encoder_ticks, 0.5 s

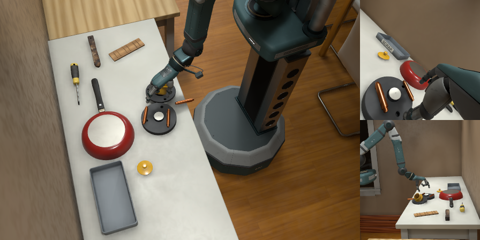R joints -12 41 132 -47 6, 544 120 94, 27 11 -96, 95 12 28, 49, tips 15 3 124, 15 90 126, 7 44 74. Torso joints 755. Base. Camera 793 875 1293, -21 -46 -87, -92 39 2
1913,2518,3551,1514,2111,49,15,3,124,15,90,126,7,44,74,755,0,0,2048

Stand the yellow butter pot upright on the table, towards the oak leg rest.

2014,2473,3655,1493,2355,49,15,3,124,15,90,126,7,43,73,755,0,0,2048
